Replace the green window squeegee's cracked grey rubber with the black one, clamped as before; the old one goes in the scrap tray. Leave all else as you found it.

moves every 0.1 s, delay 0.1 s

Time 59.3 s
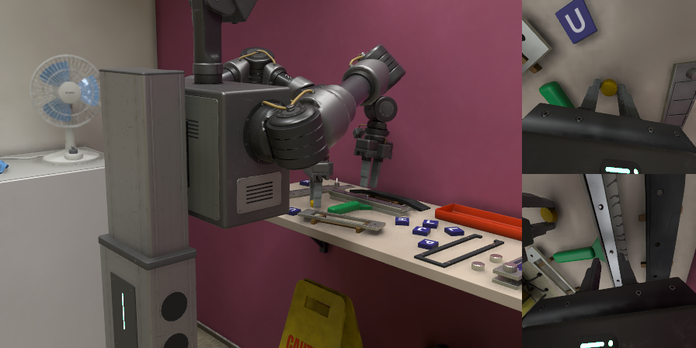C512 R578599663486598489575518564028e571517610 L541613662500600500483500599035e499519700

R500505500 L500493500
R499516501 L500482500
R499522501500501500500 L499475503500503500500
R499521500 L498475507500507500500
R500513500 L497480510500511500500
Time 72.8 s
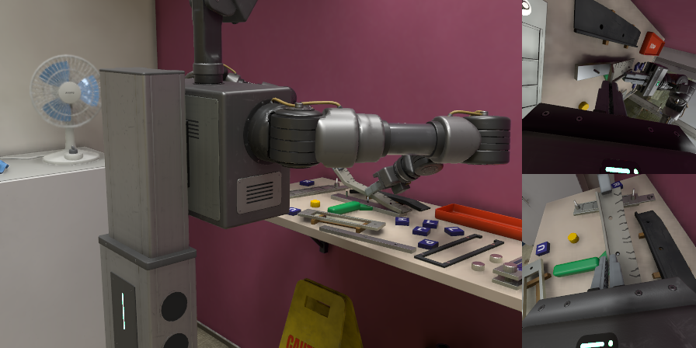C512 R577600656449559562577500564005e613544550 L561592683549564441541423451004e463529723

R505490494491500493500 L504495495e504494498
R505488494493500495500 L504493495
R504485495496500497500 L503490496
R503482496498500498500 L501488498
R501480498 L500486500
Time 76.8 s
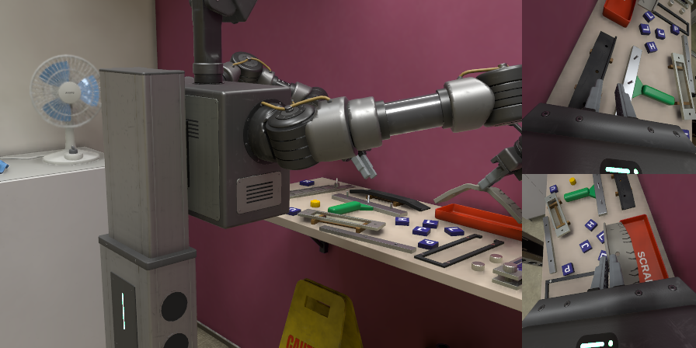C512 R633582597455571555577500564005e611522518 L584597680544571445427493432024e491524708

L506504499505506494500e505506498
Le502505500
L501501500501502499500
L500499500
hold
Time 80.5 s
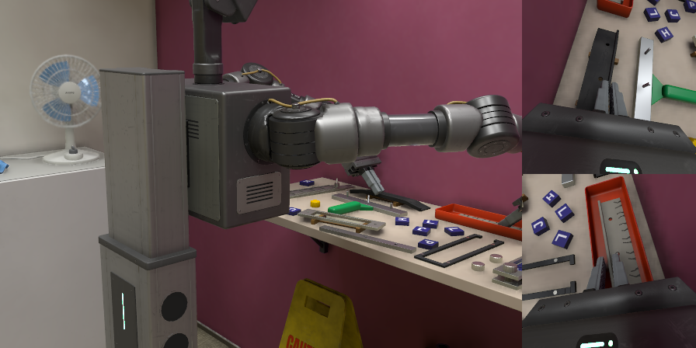C512 R650608604454571554576500565014e614539546 L589606676545571446423500436005e496531706

R498470500 L499470500
R494469499499500499500 L497461498
R479480496496499497500 L493458493
R462494493492497495500 L486464488
R451502491489496493500 L478476481
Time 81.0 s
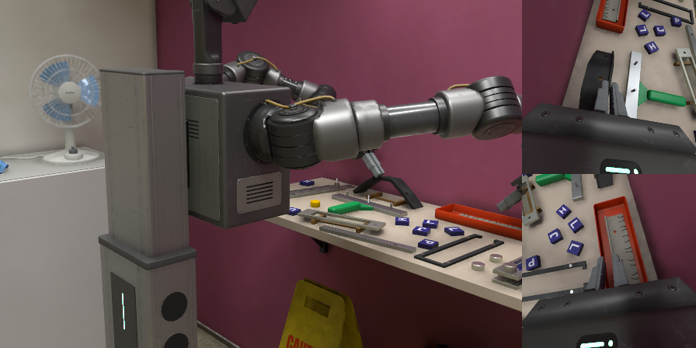C512 R645597603456574551576501565014e613527536 L587590675545571446423500436005e491518707

R449503492488496493500 L472489475
R448504492488496493500 L469499473
R449504492488496493500 L472504476
R449505492489496493500 L481513483
R450505492489496493500 L491523492
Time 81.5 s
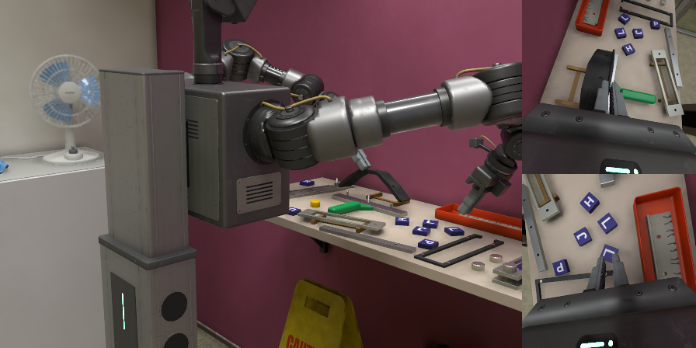C512 R616599599465589530571505570014e611521523 L573588662545571446423500436005e482514711

R451504492489496493500 L497528498
R451504492488496494500 L500526500
R449504492488497494500 L500520500
R449504492489497493500 L499514500
R449503491489496493500 L500508500
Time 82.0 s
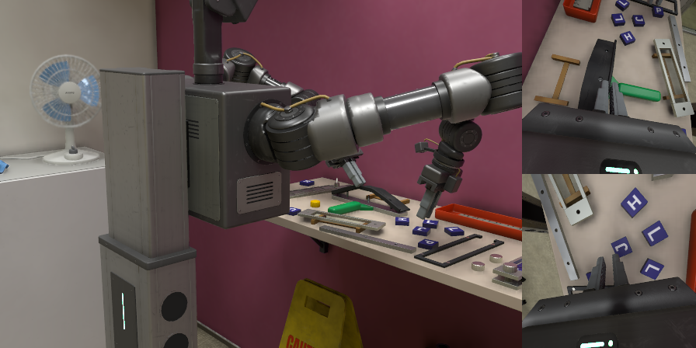C512 R591602595476597509568510572014e611516529 L573600662545571445423500437005e484522712

R450503491488496494500 L500504500
R451503492488497494500
R454503493489497494500
R463502494492497495500e489488543
R473502495494498497500
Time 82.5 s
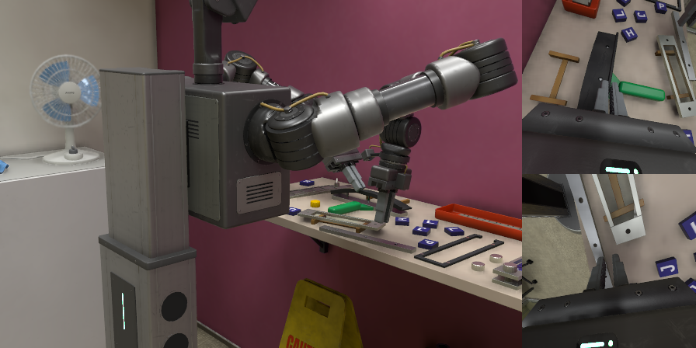C512 R567603591487599490565516574014e607510550 L573601662545571446423500436005e485522712

R486501497
R495500499499500500500
hold
R500500500 L500500500
hold
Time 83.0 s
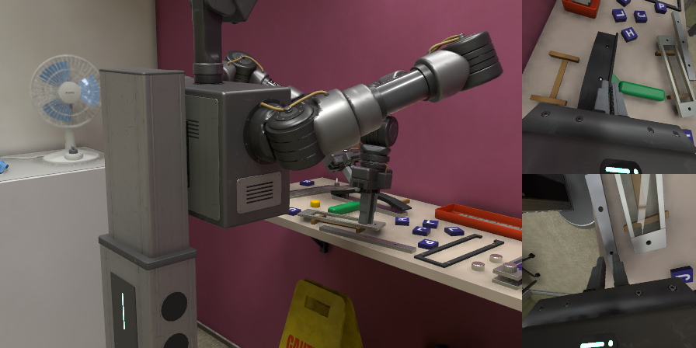C512 R564603590488598487565517574014e606508555 L573601662545571446423500436005e485522712

hold
R500500500500500500514 L500500500500501500500
R500502499 L500501499
R500510499 L500503499
R500520499499499500500 L500505500
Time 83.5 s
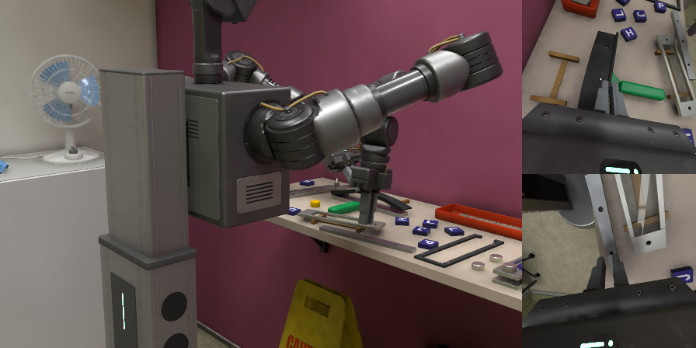C512 R564605590488598487565517574028e606510555 L573601662544571445422500437005e485523712

R501522500 L500506500
R501517500 L500506500
R500509500 L500505500
L499504500
L499505500
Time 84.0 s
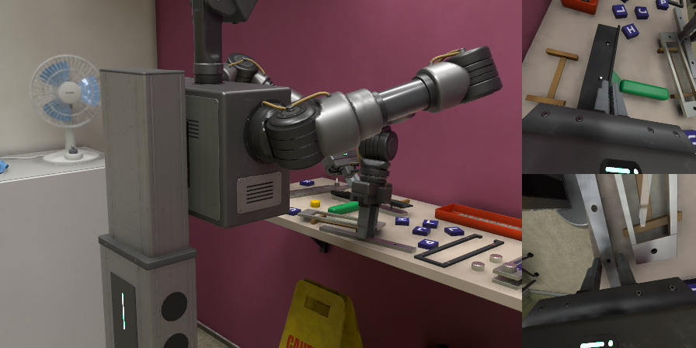C512 R564612590488598486565518574028e608516558 L573604662544571445422500437005e486525712

R500500500 L500506500
L500507500
L500506500
L500504500
hold
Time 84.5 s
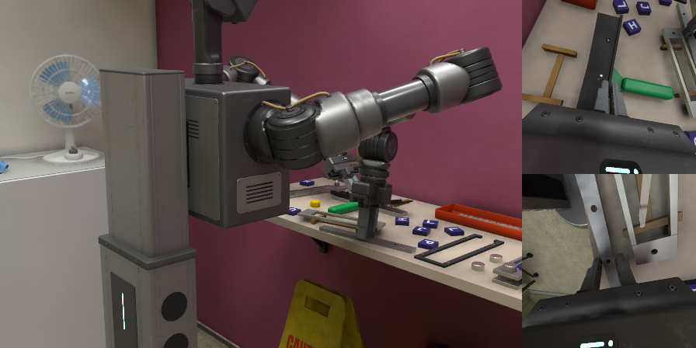C512 R564612590488598486565518574028e608516558 L573607662544571445422500437005e486527712

hold
hold
hold
L500497500
L500494500
L500491499e500491498
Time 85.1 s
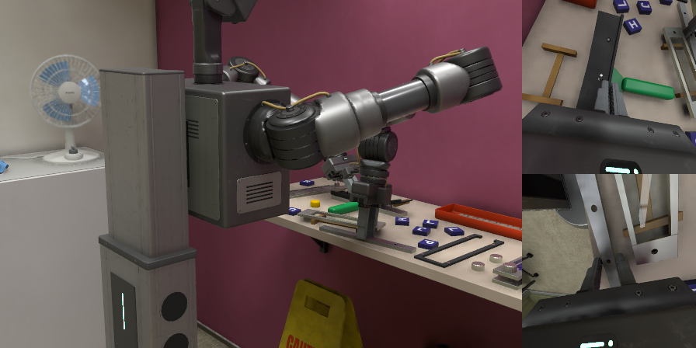C512 R564612590488598486565518574028e608516558 L573606662544571445422500437005e486526712

L500491499
L500495499
L500500500
L500504501
L499506501
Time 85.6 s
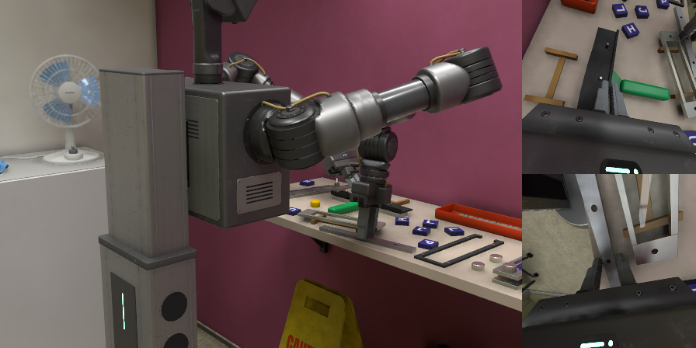C512 R564612590488598486565518574028e608516558 L573604662544571445422500437005e486524712

L499507500
L499506500
L500504500
hold
hold
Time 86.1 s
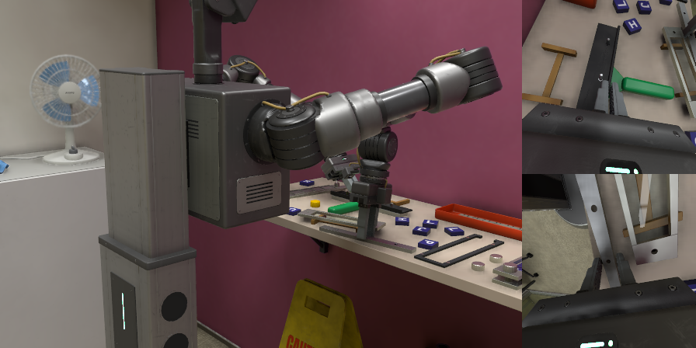C512 R564612590488598486565518574028e608516558 L573607662544571445422500437005e486526712

R500500500500500500494 L500500500500500500511
hold
R500500500500500500494
hold
L500498500
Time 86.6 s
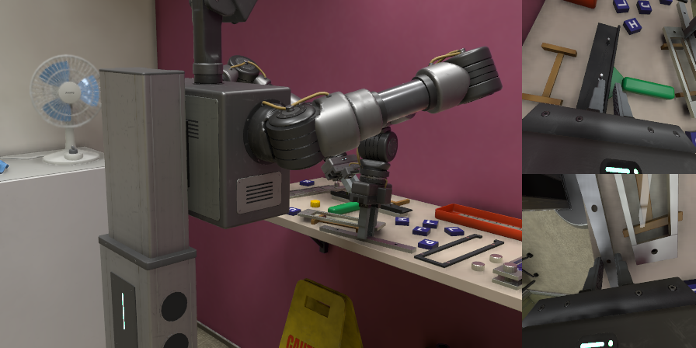C512 R564612590488598486565518574022e608516558 L573607662544571445422500437016e486526712

L500488500
L499478500500499501500
L495474500497491506500
L491479500494480512500
L490486500491468519500
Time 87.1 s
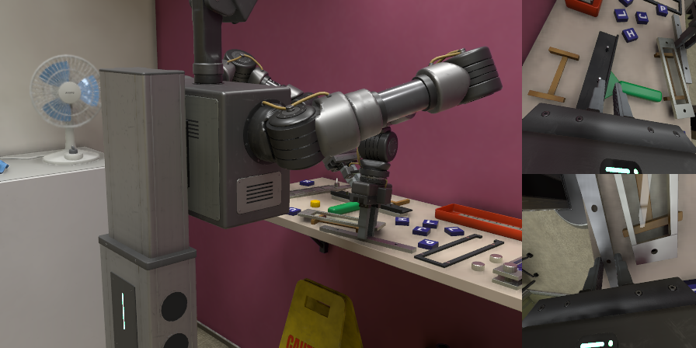C512 R564612590488598486565518574022e608516558 L571598662546572448432491427016e483520713

L489494501489460524500e496486498
L488499501488455527500e501486495
R500498499 L486502500487454528500e504487493
R500488499 L485502500487454528500
R501477502 L484502500487454528500
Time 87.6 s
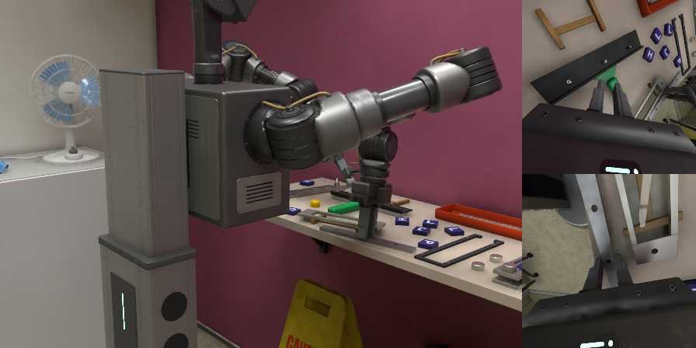C512 R564611590488598486565518574022e607515557 L564597662542584466511458410016e483514711

R507472514501501499500 L483502500487454528500
R514474527500502500500e491480505 L482503499487454528500
R521484540500503500500e491488516 L483503499487454528500
R525494548500504500500e491497525 L484503499488453526500
R527501550500504500500e491503530 L486504500492450520500
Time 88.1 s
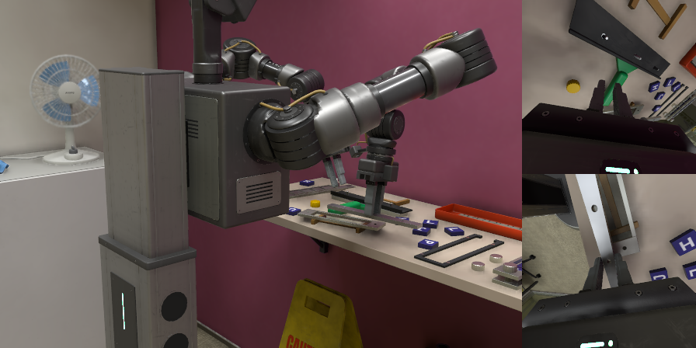C512 R572601604488598487568518572022e604507561 L556598662523593473587468462016e487513708

R527501551500504500500e488504534 L487503500496447515500
R522500553501504499500 L487503500498446512500e504497496
R516500554501504499500 L487503500499446511500e507496493
R506501555501504499500 L488503501499446511500e510496491
R498502556500504499500 L487503501499445511500e512498490
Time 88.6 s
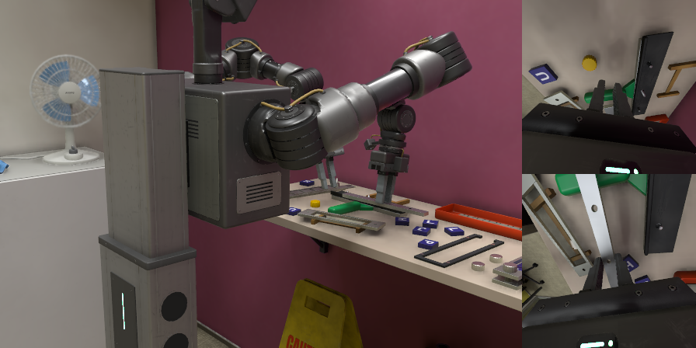C512 R581601631487598488573518566022e595510581 L549600662520597489585488551016e490512705

R491501554500504499500 L487503501499446511500e513498489
R486501550500503499500 L486504500499447511500e514500489
R487501539501503500500 L486504499499448511500e513502490
R490501527501502500500 L487504498499450510500e511503492
R495500514 L490503499499461508500
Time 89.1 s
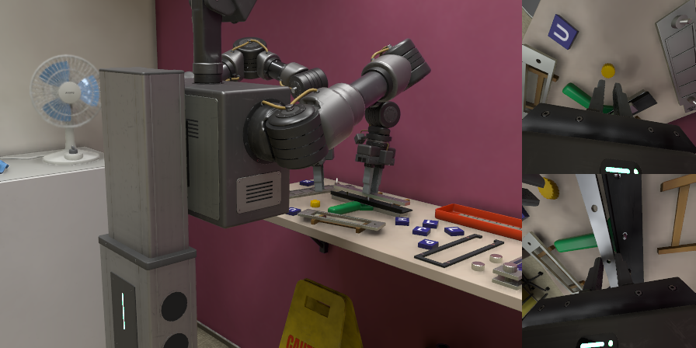C512 R576601653486598489576518562022e581514601 L543602662506600500511500599016e496512700

R498500507 L493501499500473506500
L496500499500485504500
L498500499500493502500
hold
hold
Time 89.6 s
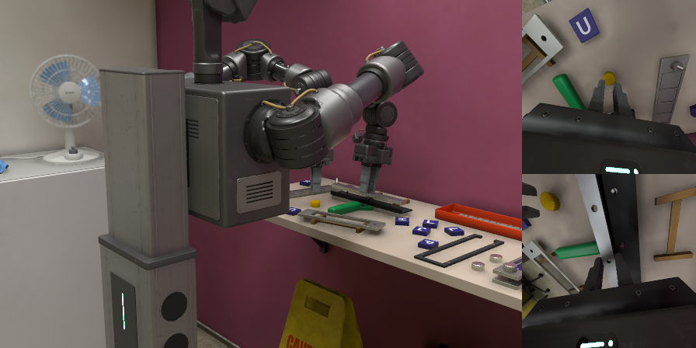C512 R576602655486598489576518562022e579514602 L541603662499600500484500599016e497513699

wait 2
R502500506 L500500500500500500523
R504502513
R505503516
R504502514 L499501501
R503501509 L499507500500499499500
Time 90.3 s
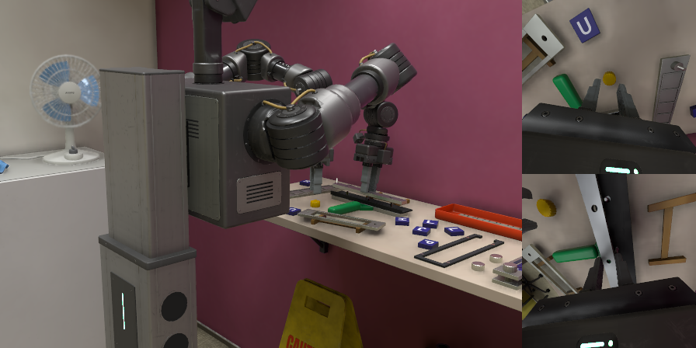C512 R577603660486598489576518562022e574517608 L541603662499600500484500599039e497513699

R502500504 L499514499
R501502501500501500500 L500519499
R500505500 L500520499
R500508500 L500516500
R500508500 L500511500
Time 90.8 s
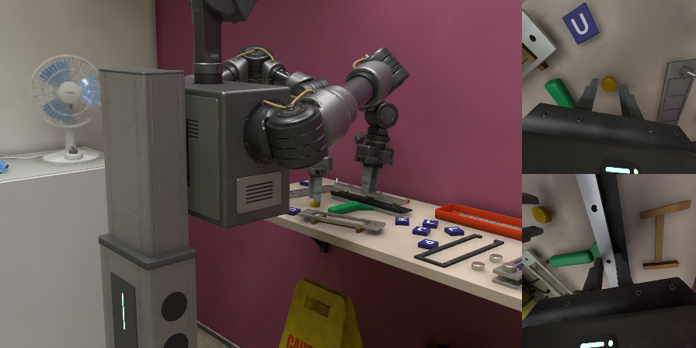C512 R578604662486598489577518562022e573519609 L541610662500600500483500599039e499520701

R500508500 L500505500
R499508500
hold
hold
R500500500
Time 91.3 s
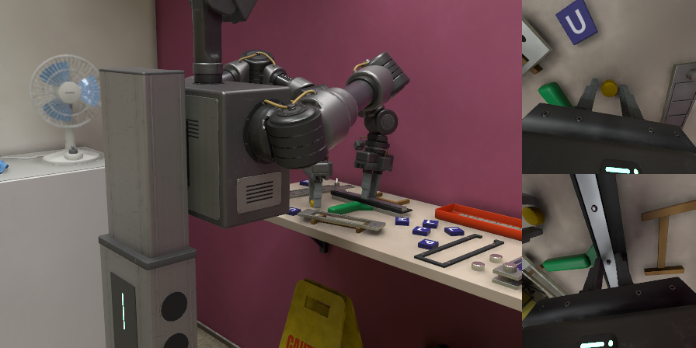C512 R578608662486598489577518562022e573521609 L541612662500600500483500599039e499521701

hold
hold
R500500500500500500514 L500500500500500500494
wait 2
L500500500500500500494
hold
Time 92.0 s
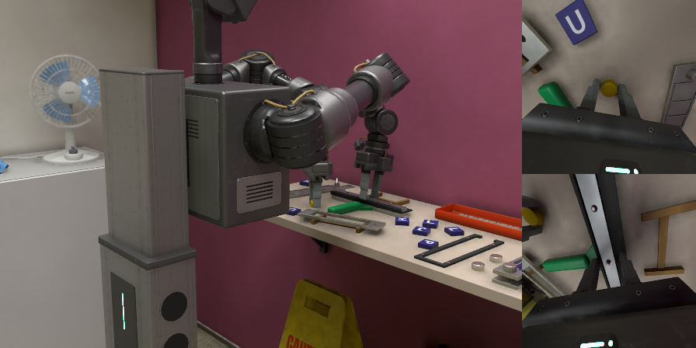C512 R578608662486598489577518562036e573521609 L541613662500600500483500599027e499521701

L500500500500500500494
hold
hold
R501495499
R502486497501500500500 L499500500500500500494
R504484493505500502500 L500494500
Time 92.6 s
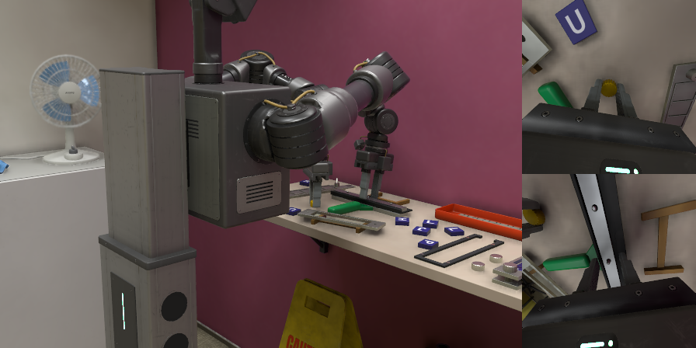C512 R578606661486598489577518562036e574519608 L541613662500600500483500599025e499521701

R507489490511501506500 L500483499
R510495486515502508500 L507475499500498500500
R513498484517502509500 L517474499500493500500
R512498484517501510500 L528481499500488500500e511486483
R512499484517501510500 L538491500501484500500e520495477
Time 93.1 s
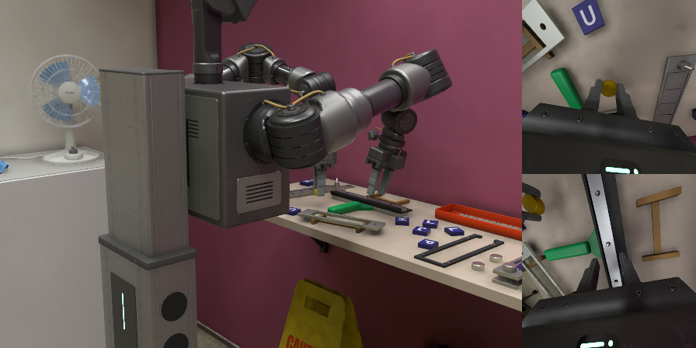C512 R583602655474596514576512564036e597519584 L547603662500600500475500597025e500514697

R512499484517502510500 L544498500501481500500e525504474
R512498484517502510500 L546501499500480500500e526508472
R512498483517502510500 L546501499500481499500
R512498483517502509500 L544501500500482499500
R512497483517502509500 L537500500500484499500
